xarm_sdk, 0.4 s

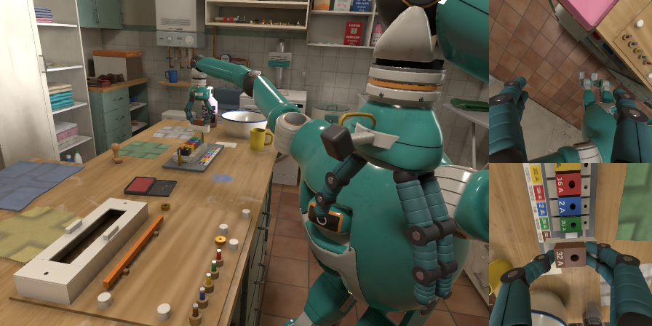R 161 -813 140, 0 1 -100, 79 -62 0, 39, tips 0 -28 145, 12 28 146, -12 28 146. L 370 295 292, 0 0 -100, 0 -100 0, 126, tips 0 75 145, 12 -74 147, -12 -74 147. Base. Camera 626 487 485, -44 -82 -36, -89 46 5
right.set_servo_cartesian([161.2, -812.9, 139.9, -179.8, -0.3, 51.9])
right.set_gripper_position(263)
right.move_thumb(0.0, -28.4, 145.2)
right.move_index(11.5, 27.6, 146.4)
right.move_middle(-11.5, 27.8, 146.4)
left.set_servo_cartesian([369.5, 295.2, 292.0, 179.9, -0.2, 0.1])
left.set_gripper_position(850)
left.move_thumb(0.0, 75.1, 145.5)
left.move_index(11.5, -74.1, 146.5)
left.move_middle(-11.5, -74.1, 146.5)
base.move(0.0, 0.0, 0.0)

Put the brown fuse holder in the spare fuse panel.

right.set_servo_cartesian([161.5, -815.0, 134.9, -180.0, 0.0, 52.0])
right.set_gripper_position(164)
right.move_thumb(0.0, -4.7, 137.3)
right.move_index(11.5, 9.3, 141.4)
right.move_middle(-11.5, 9.1, 141.3)
left.set_servo_cartesian([369.5, 295.4, 291.9, 179.9, -0.1, 0.1])
base.move(-0.1, 0.0, 0.0)
